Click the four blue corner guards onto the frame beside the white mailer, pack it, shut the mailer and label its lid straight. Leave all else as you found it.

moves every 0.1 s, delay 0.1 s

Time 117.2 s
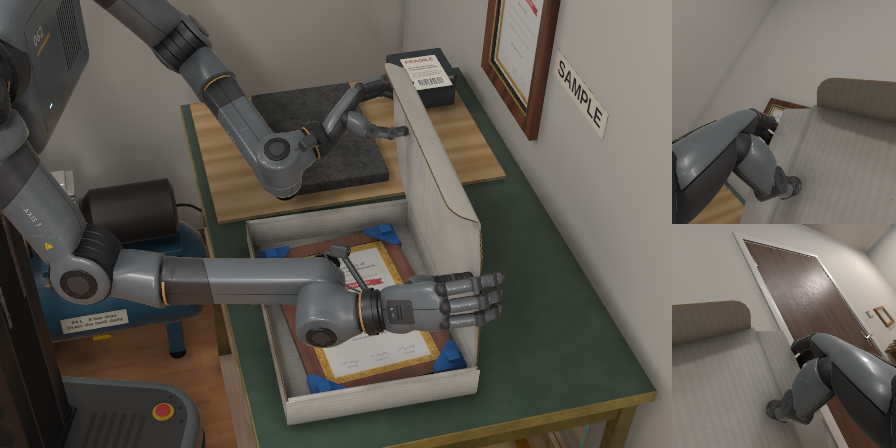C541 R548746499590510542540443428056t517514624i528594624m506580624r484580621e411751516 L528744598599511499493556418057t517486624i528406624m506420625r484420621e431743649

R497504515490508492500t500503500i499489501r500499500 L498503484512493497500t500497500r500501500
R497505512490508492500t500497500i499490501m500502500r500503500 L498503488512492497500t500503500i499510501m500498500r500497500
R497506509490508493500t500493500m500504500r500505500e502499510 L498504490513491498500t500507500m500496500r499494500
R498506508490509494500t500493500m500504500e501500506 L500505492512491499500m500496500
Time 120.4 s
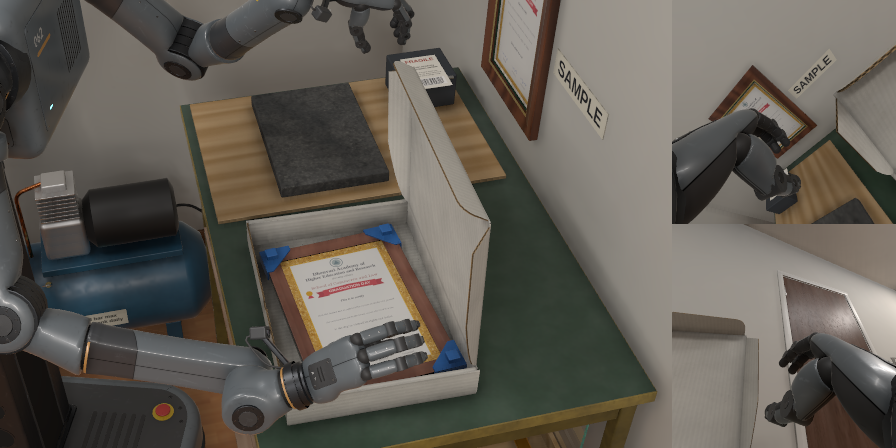C541 R521757483587517546539418457058t517509624i527584624m506584624r484584621e389750489 L521723622514598514402516485044t517484623i526423625m506423625r485423621e435741644

L511491497492528505500
L511492495492528501500
L511494493491527497500
L511496491491527494500
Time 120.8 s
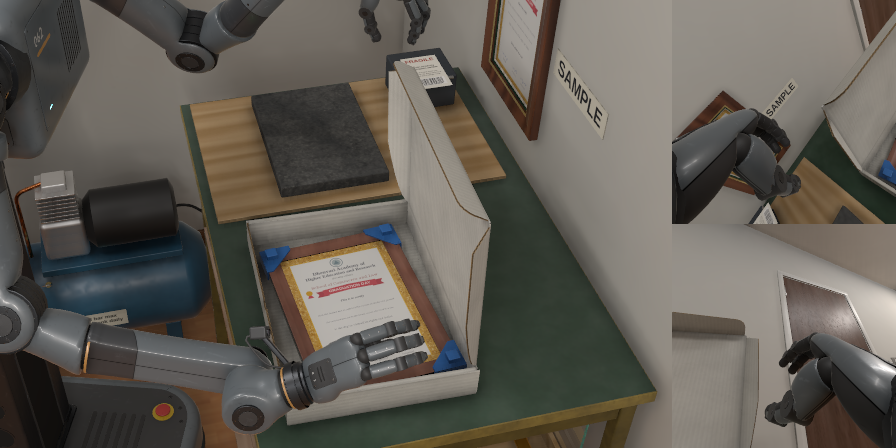C541 R521757483587517546539418457058t517509624i527584624m506584624r484584621e389750489 L526719619514599496404514526044t517484623i526423625m506423625r485423621e438739645

L511497488491527491500
L511498485491526488500
L511500483491523486500
L511501482492520486500
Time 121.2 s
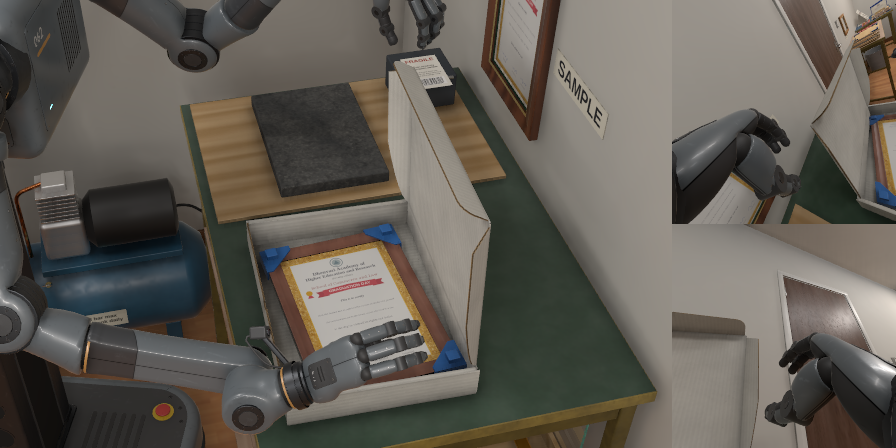C541 R521757483587517546539418457058t517509624i527584624m506584624r484584621e389750489 L531718612525594475425534557044t517484623i526423625m506423625r485423621e437739646

L508501485494515488500
L505501490495509492500
L503501495497504496500
hold
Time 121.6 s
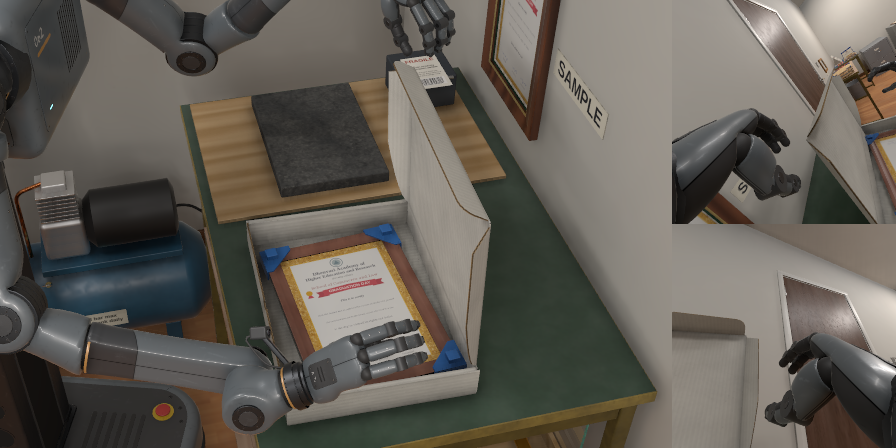C541 R521757483587517546539418457058t517509624i527584624m506584624r484584621e389750489 L535718607532588464440548565044t517484623i526423625m506423625r485423621e436740645

hold
hold
L499506496
R499499500 L498512491501501500500
L496517487
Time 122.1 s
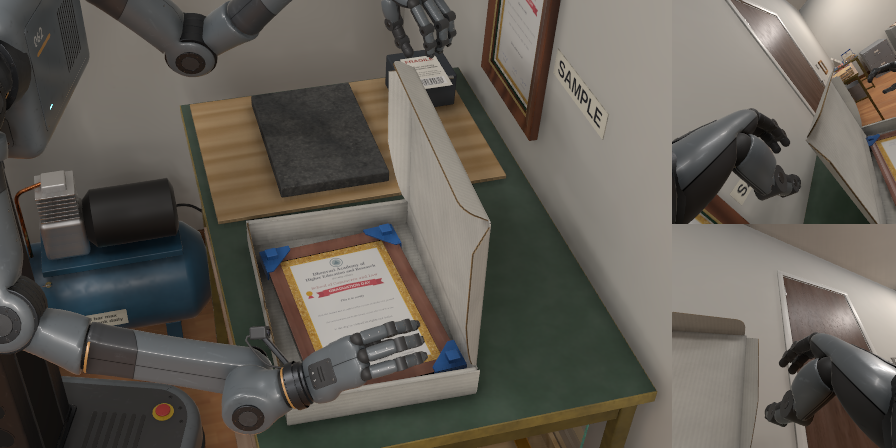C541 R521757483587517546539418457058t517509624i527584624m506584624r484584621e389750489 L534720606532588464441548565044t517484623i526423625m506423625r485423621e435741644

R498499500 L494520485
L489517485499500499500
R499500501 L484512488e482511503
L476509491498500498500e477512511
